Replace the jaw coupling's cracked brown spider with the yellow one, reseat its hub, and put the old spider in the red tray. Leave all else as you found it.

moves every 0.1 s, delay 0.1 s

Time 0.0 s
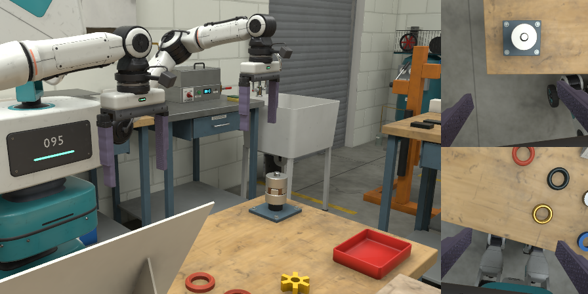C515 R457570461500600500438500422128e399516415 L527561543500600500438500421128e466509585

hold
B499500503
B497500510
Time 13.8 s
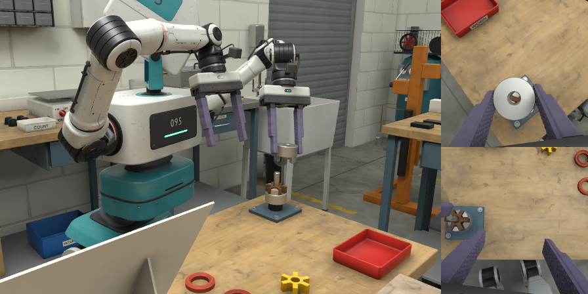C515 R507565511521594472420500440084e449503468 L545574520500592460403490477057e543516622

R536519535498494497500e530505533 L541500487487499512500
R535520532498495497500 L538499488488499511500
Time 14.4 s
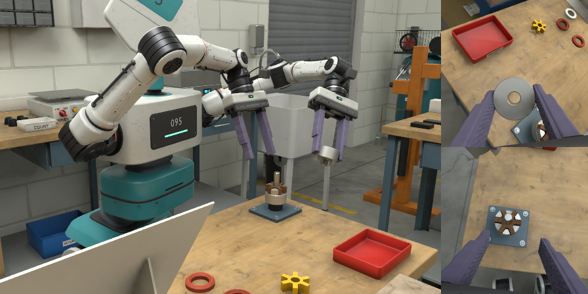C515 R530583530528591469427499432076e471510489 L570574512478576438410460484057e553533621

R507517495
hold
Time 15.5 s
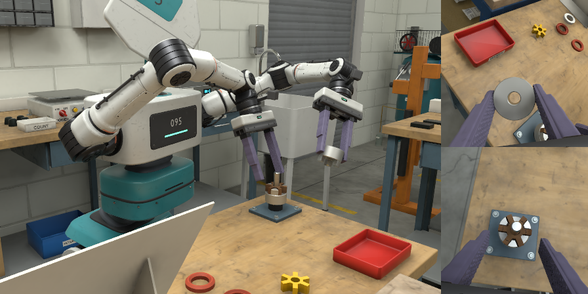C515 R535595526529591469428500431076e475516487 L571574512478575438410460484057e553533621

R504513496
R502506498
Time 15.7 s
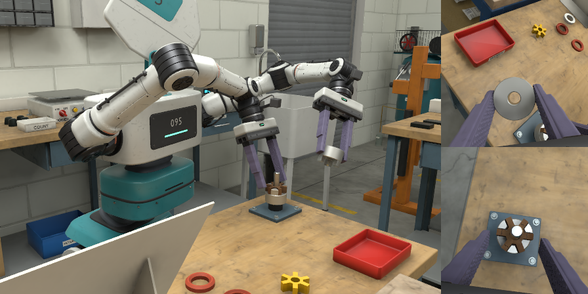C515 R537599525529591469428500431076e476517486 L571574512478575438410460484057e553533621

hold
R500500500
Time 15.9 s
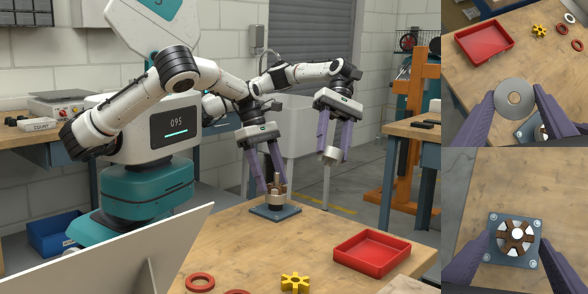C515 R537599525529591469428500431076e476517486 L571574512478575438410460484057e553533621

R500500500500500500476
hold
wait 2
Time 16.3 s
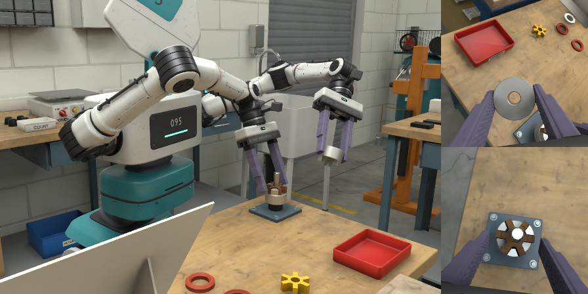C515 R537600525529591469428500431076e476517486 L571574512478575438410460484057e553533621

hold
hold
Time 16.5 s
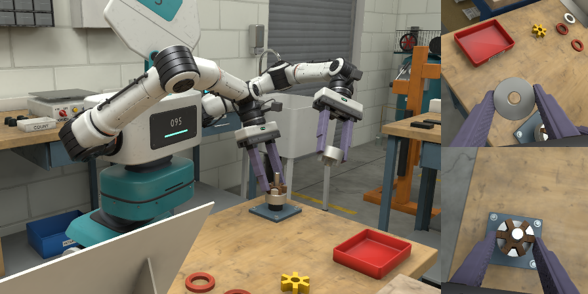C515 R537600525530591470428500431056e476517486 L571574512478575438410460484057e553533621

hold
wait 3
R500494500
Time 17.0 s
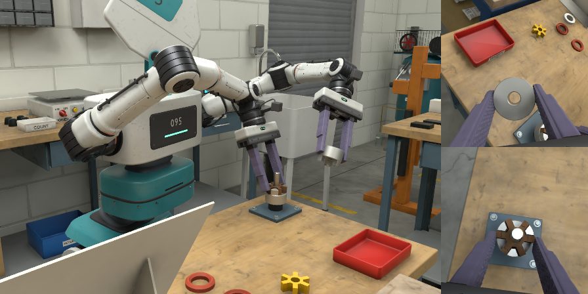C515 R537600525529591469428500431056e476517486 L571574512478575438410460484057e553533621

R500486500e495493502
R500478500e493490501
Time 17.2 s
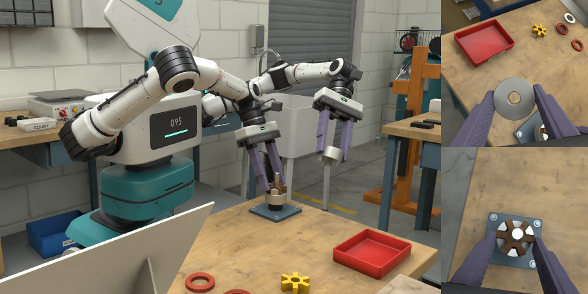C515 R537598525529591469428500431056e475516487 L571574512478575438410460484057e553533621

R500472500e492490500
R500468499e491489500
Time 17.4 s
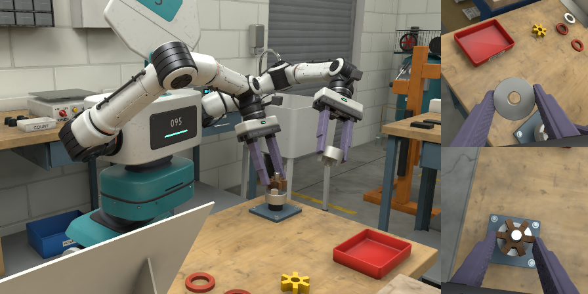C515 R537594525529591469428500431056e474515487 L571574512478575438410460484057e553533621

R500466498
R502471490500499500500
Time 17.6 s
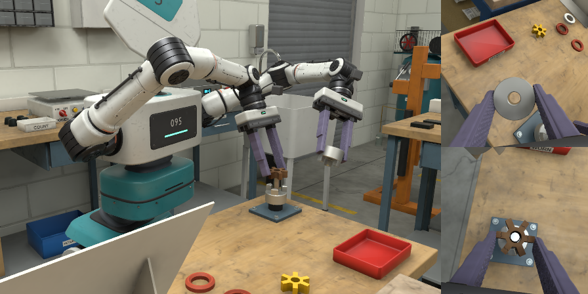C515 R537587525529591470428500431056e472513487 L571574512478575438410460484057e553533621

R503480479500497500500
R505490466500495500500
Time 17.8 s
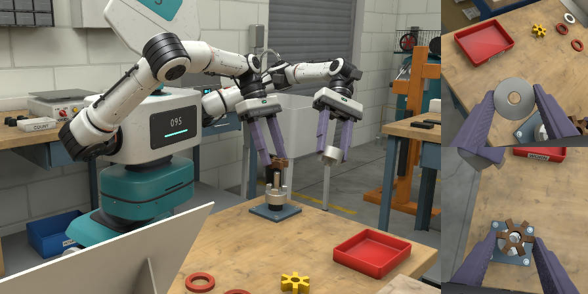C515 R538579522530591470429500430056e469511483 L571574512478575438410460484057e553533621

R507499456500494500500
R508504451500494500500
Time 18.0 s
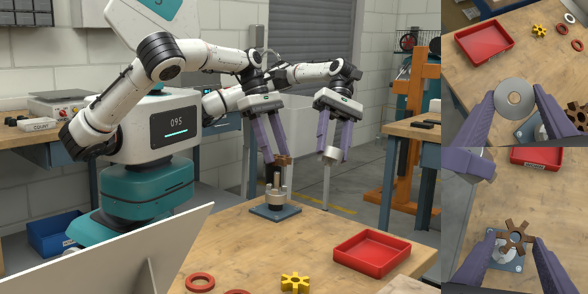C515 R539577513531591472432500427056e466512475 L571574512478575438410460484057e553533621

R509505451499494500500
R513507453499494500500
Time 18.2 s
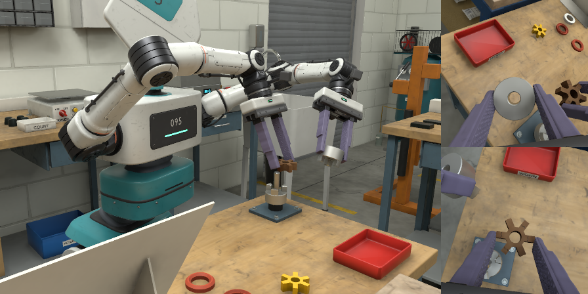C515 R541579502532591473436500424056e463515467 L571574512478575438410460484057e553533621

R519510456500494500500e494514478
R527514461500495500500e502516486
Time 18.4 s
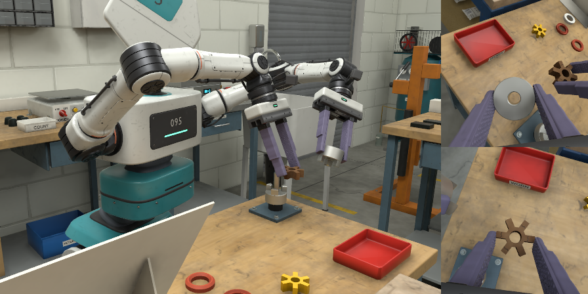C515 R544580492533591475439500420056e462518462 L570574512478575438410460484057e553533621

R533517467499496500500e510520493
R537520472499496499500e516521499
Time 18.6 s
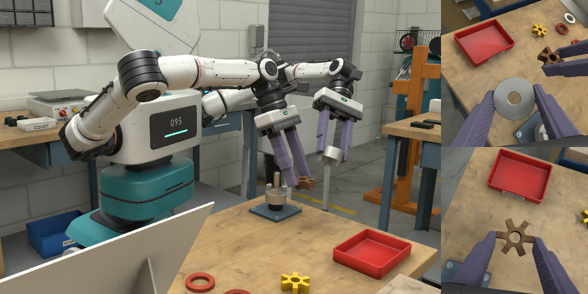C515 R548583485534591476442500419056e462520461 L570574512478575438410460484057e553533621

R538521475499496499500e518521504
R539521476500497499500e520523507
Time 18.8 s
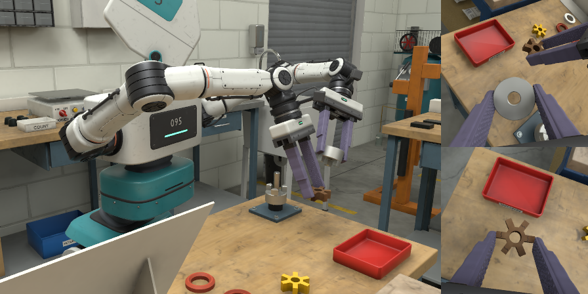C515 R558589477534591477445500416056e468527461 L571574512478575438410460483057e553533621

R540521477500497499500
R537519479499497499500
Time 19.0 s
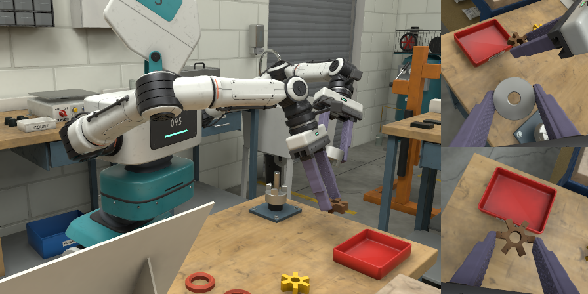C515 R565592473535591478447500416056e471530462 L570574512478575438410460483057e553533621

R532516482499497499500
R524511487
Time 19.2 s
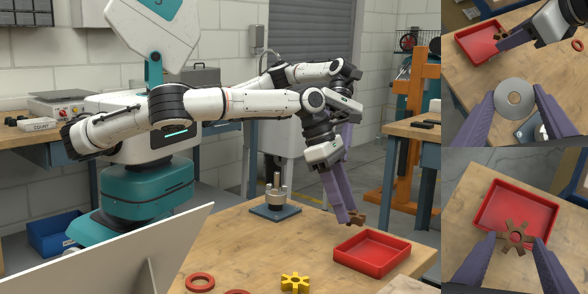C515 R575598467535591479449499414056e478538467 L571574512478575438410460483057e553533621

R515507492500499498500
R507503497
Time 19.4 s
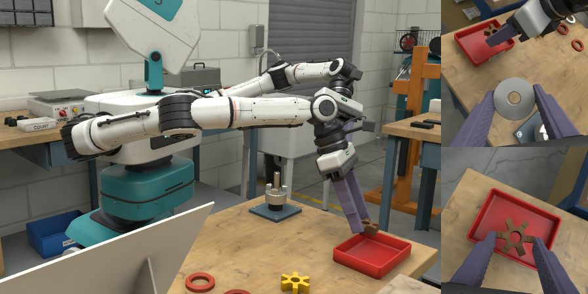C515 R579600464536591479450500413056e480541469 L571574512478575438410460484057e553533621

hold
hold
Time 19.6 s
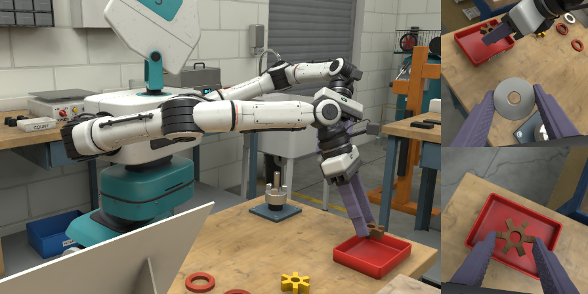C515 R580601463537591479450500413056e480541469 L570574512478575438410460484057e553533621

hold
hold
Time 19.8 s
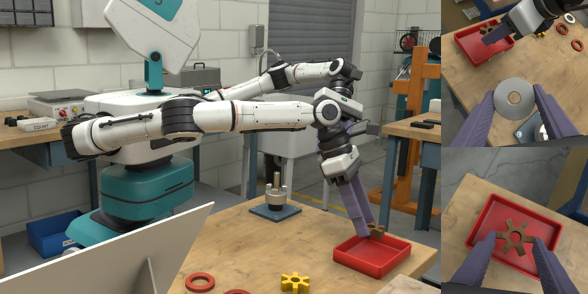C515 R580601463537590479450500413056e480541469 L571574512478575438410460484057e553533621

R501506500
R501514500
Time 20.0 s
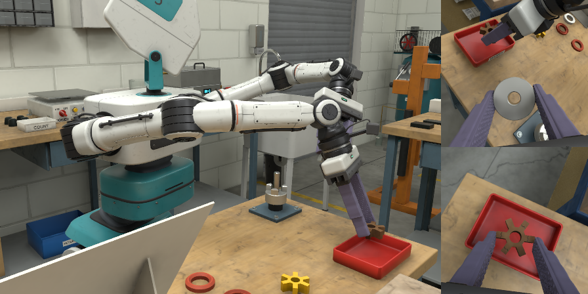C515 R580601463537590479450500413056e481542469 L570574512478575438410460484057e553533621

R501521499
R501524498
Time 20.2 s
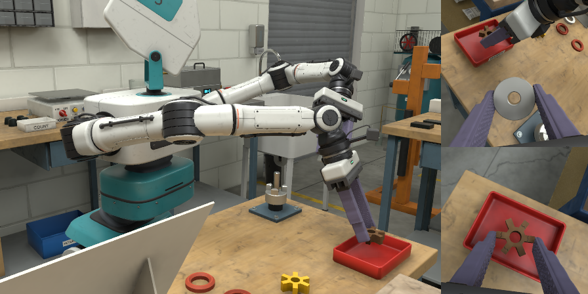C515 R581606463537590479450500413056e481544469 L571574512478575438410460484057e553533621

R502522498
R501516498500499500514
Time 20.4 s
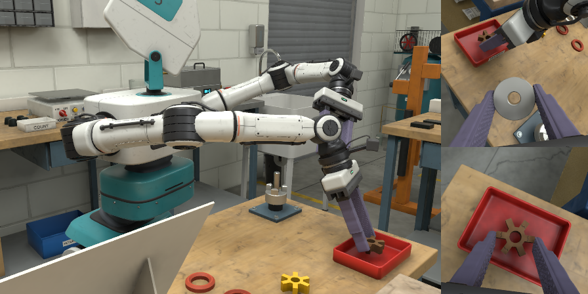C515 R581611463537591479450500413056e481547468 L571574512478575438410460484057e553533621

R500509499
hold
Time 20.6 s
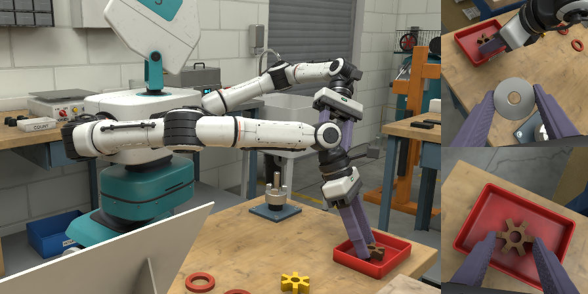C515 R581614462537591479451500413056e481548468 L571574512478575438410460484057e553533621

hold
hold
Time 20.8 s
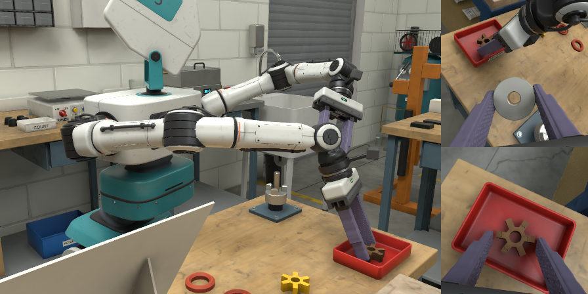C515 R581614462537591479451500413070e481548468 L571574512478575438410460484057e553533621

hold
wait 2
R500494501
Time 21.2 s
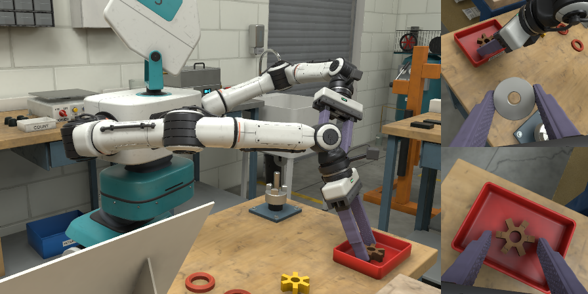C515 R581614462537591479451500413070e481548468 L571574512478575438410460484057e553533621

R499487501
R497476502500501500500
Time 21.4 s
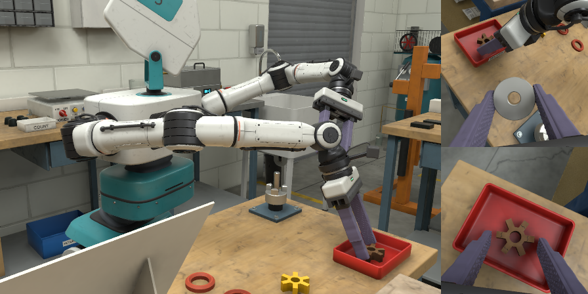C515 R581611463537591479451500413070e481546468 L571574512478575438410460484057e553533621

R494468501500502501510
R488471497501504501500
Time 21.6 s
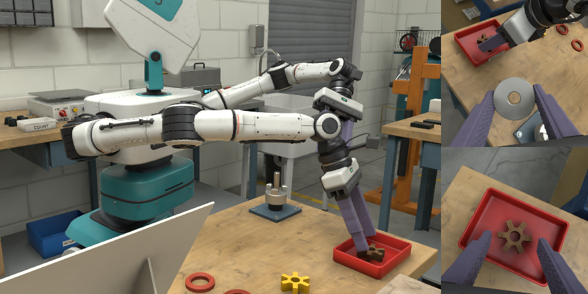C515 R580606463537591479450500413070e481545468 L571574512478575438410460484057e553533621

R481480492502507501500
R473490485502511502500
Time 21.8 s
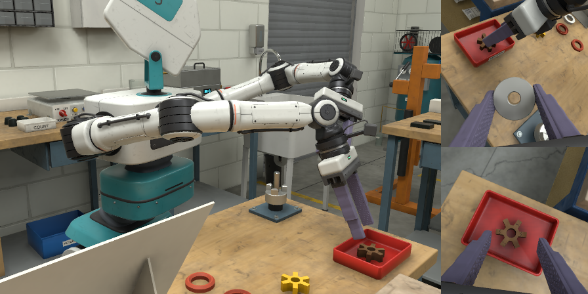C515 R577600462535591478447501415070e479541467 L571574512478575438410460484057e553533621

R468498481503514503500
R465502479504516504500
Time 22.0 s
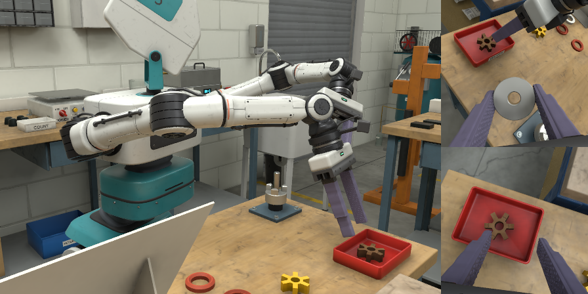C515 R568598457531592477437501422070e473537461 L571574512478575438410460484057e553533621

R464501479504516504500
R464501479503516503500e480491483
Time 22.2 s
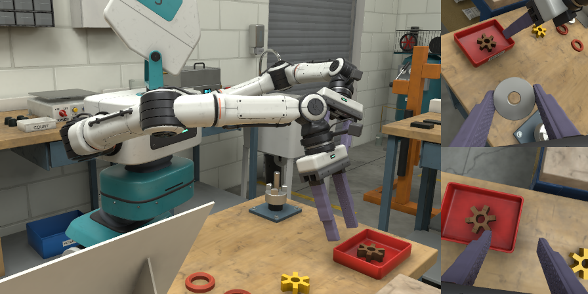C515 R561599452525594476428502431076e469536457 L571574512478575438410460484057e553533621

R464502479503516503500e480490485
R463502480504517504500e481495485
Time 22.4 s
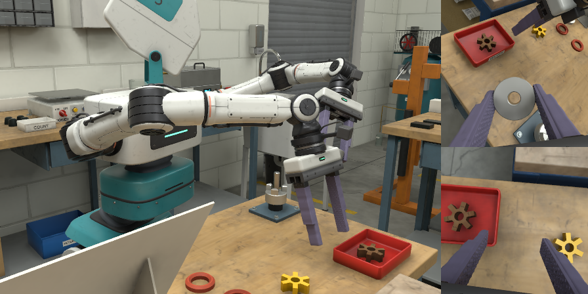C515 R552599448521595475420502441080e464533453 L570574512478575438410460484057e553533621

R464501480504517504500e482497486
R467501481504515503500
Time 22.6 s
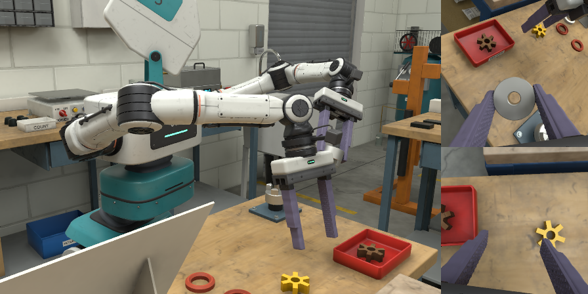C515 R544599443515596476412501452080e460533450 L571574512478575438410460484057e553533621

R471501484503513503500
R479501489502509503500
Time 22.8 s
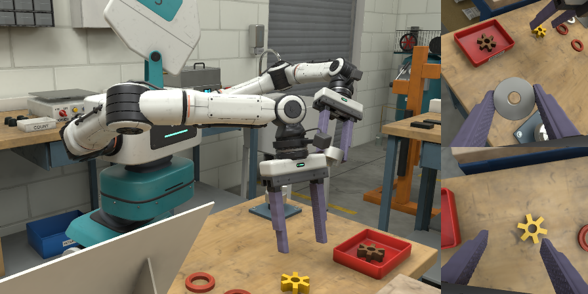C515 R538600440511597477408501461080e456532447 L570574512478575438410460484057e553533621

R487501493501505502500
hold
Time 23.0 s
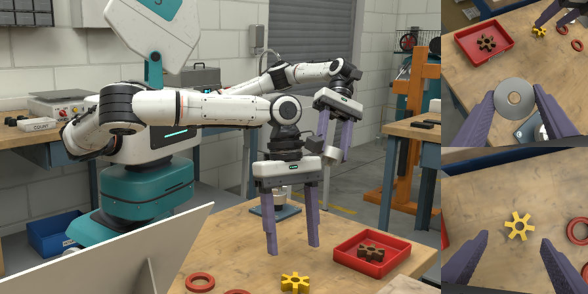C515 R535600438509597477407500465080e455532446 L571574512478575438410460484057e553533621

R498500499
hold
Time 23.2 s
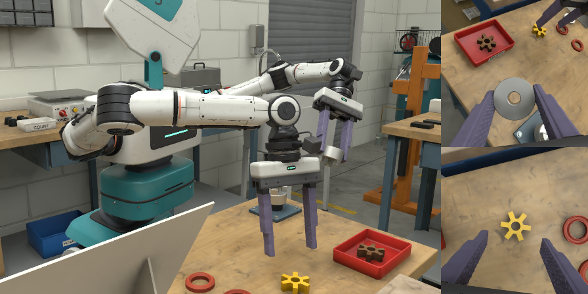C515 R534600438508597477406500465080e454532446 L571574512478575438410460484057e553533621

hold
R501504499
R501509498
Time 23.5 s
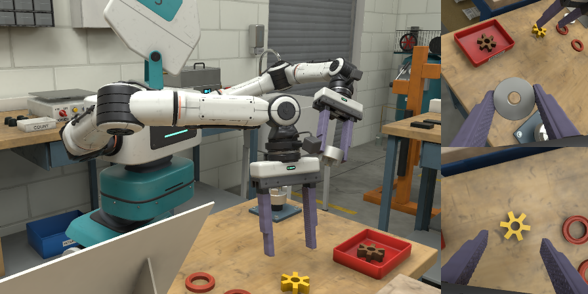C515 R534600438508597477406500465080e454533446 L570574512478575438410460484057e553533621

R501517496
R501522495
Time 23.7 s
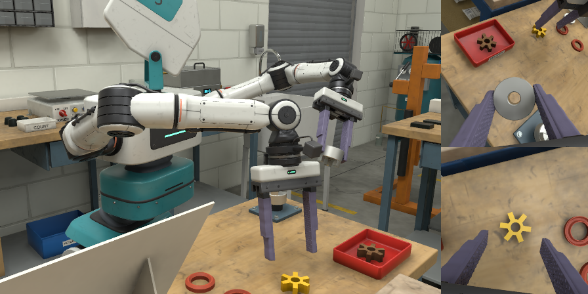C515 R534603437508597477406500465080e454533445 L571574512478575438410460484057e553533621

R502524495
R502523495
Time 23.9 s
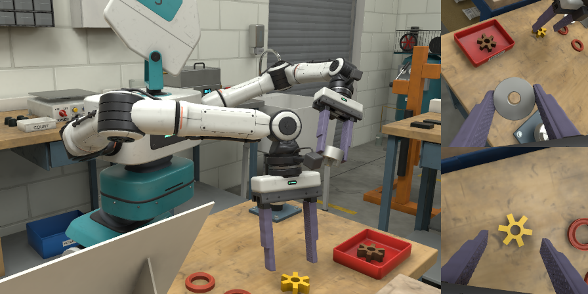C515 R535609436508597477406500465080e455537444 L571574512478575438410460484057e553533621

R501517496
R501511497
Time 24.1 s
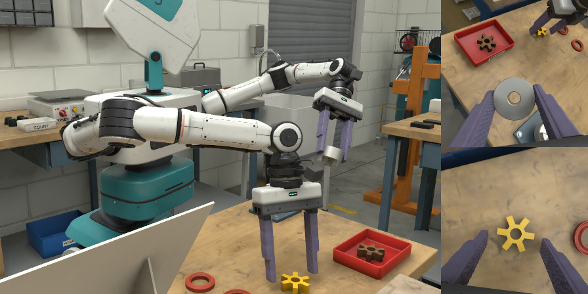C515 R535614435508597477406500465080e455539444 L571574512478575438410460484057e553533621

R500505498
R500502500
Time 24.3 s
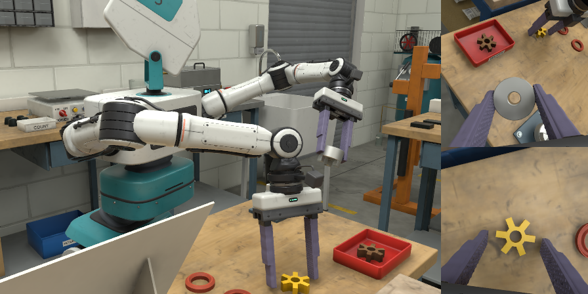C515 R535615434508597477406500465080e456539444 L571574512478575438410460484057e553533621

hold
R500500500500500500471
hold
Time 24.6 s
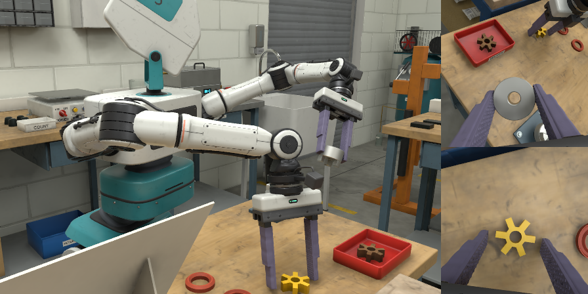C515 R535615434508597477406500465080e456540444 L571574512478575438410460484057e553533621

hold
hold
hold
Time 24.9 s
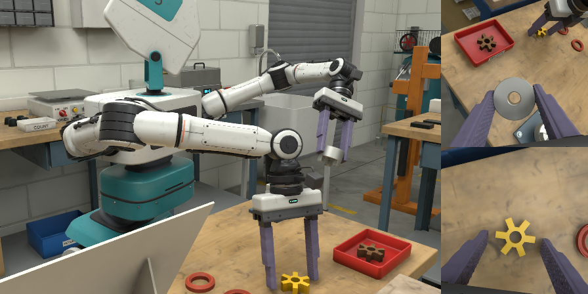C515 R535615434508597477406500465065e456540444 L571574512478575438410460484057e553533621

hold
hold
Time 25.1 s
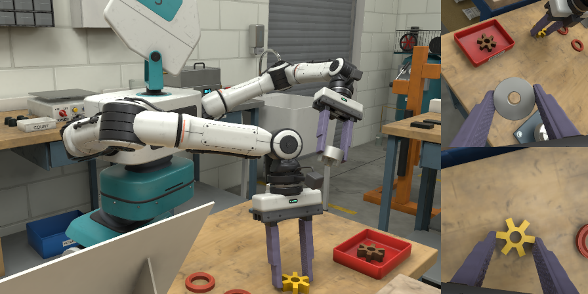C515 R535615434508597477406500465054e455540444 L571574512478575438410460484057e553533621

hold
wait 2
R500494500
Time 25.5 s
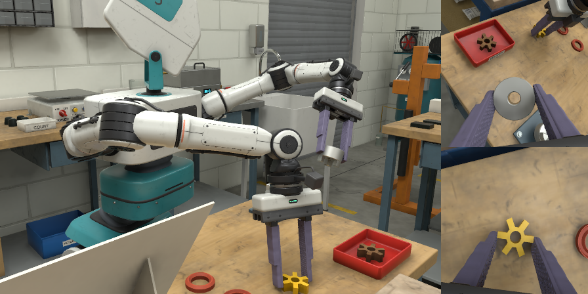C515 R535615434508597477406500465052e455540444 L571574512478575438410460484057e553533621

R500486501
R500474504
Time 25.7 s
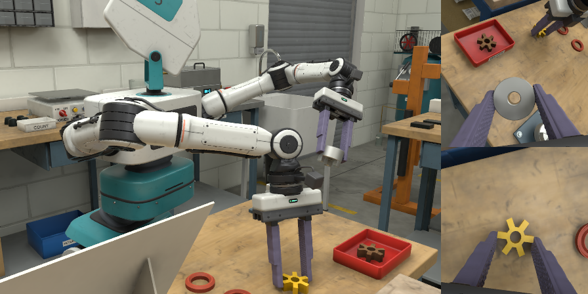C515 R535614434508597477406500465052e455539444 L571574512478575438410460484057e553533621

R500465507
R500462517500498500500e498480508
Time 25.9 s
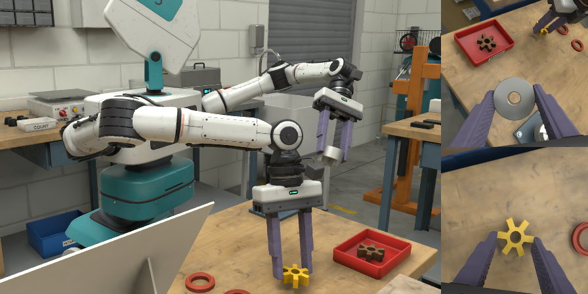C515 R535609435508597477406500465052e455537444 L571574512478575438410460484057e553533621

R500464529500496500500e500479510
R500473539500495500500e502482511
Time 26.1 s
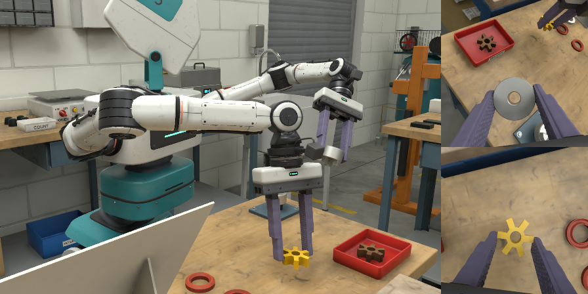C515 R535598440509597477407500463052e455531447 L571574512478575438410460484057e553533621

R501482545500494500500
R501488548500494500500
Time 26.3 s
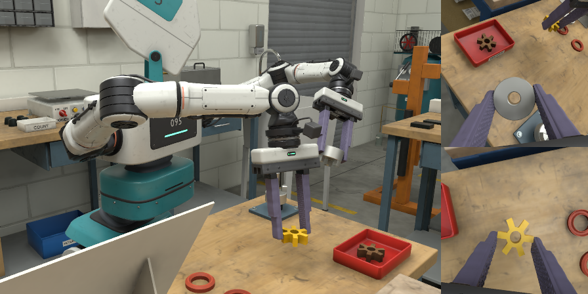C515 R536593449510597478409500460052e455527450 L571574512478575438410460484057e553533621

R500490549500494501500
R500491549501493501500
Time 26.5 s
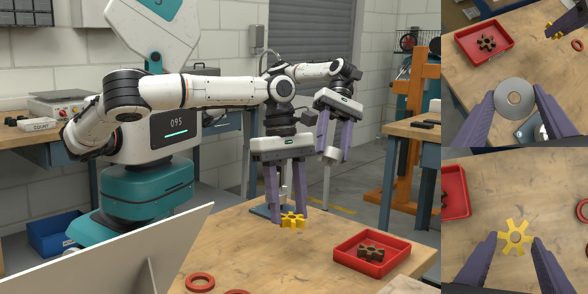C515 R536591457511597478410500456052e456526451 L571574512478575438410460484057e553533621

R501492549501493500500
R501491549500494500500
